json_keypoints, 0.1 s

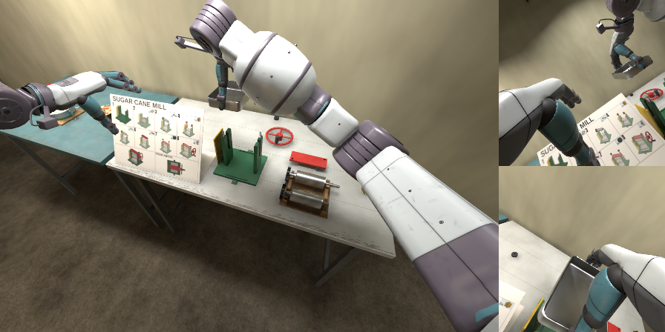R 813 57 326, 4 0 -100, 94 -33 4, 119, tips 22 -25 145, 30 140 145, 6 139 148. L 701 379 337, 48 -22 -85, -76 37 -53, 119, tips 21 14 152, 30 -130 154, 6 -130 154. Base. Head 0 48. Camera 171 -2 660, 67 0 -74, 0 -100 0
{"right": {"points": [808.6, 57.3, 446.0, 747.6, 80.0, 323.5, 878.7, 34.3, 328.6], "thumb": [22.2, -25.3, 144.7], "index": [30.1, 139.9, 145.2], "middle": [5.9, 139.3, 148.3]}, "left": {"points": [643.5, 406.0, 438.4, 648.0, 404.7, 299.8, 754.2, 353.6, 373.5], "thumb": [21.4, 13.5, 151.9], "index": [29.9, -129.6, 153.6], "middle": [5.8, -130.1, 154.5]}, "base": [0.0, 0.0, 0.000], "head": [0.000, 0.835]}

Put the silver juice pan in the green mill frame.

{"right": {"points": [810.5, 58.9, 445.0, 749.3, 81.5, 322.7, 880.5, 35.8, 327.5], "thumb": [19.2, -3.3, 151.7], "index": [29.3, 120.0, 150.4], "middle": [6.9, 120.3, 152.3]}, "left": {"points": [645.3, 407.7, 436.9, 649.5, 406.2, 298.3, 755.9, 355.2, 371.8], "thumb": [21.3, 13.5, 151.9]}, "base": [-32.6, -18.7, -0.001]}
